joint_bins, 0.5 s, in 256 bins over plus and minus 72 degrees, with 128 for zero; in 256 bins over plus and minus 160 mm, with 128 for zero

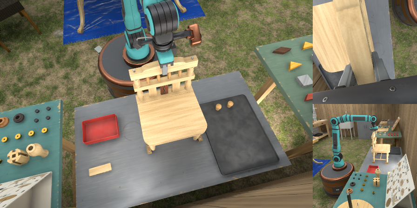R joints 61 3 91 0 86 -84, 370 -547 392, 0 0 -100, -40 91 0, 28. Base. Camera 460 -1000 970, -13 45 -88, 98 18 -6

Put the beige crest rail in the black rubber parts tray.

128 129 120 128 136 128 0 128 128 128
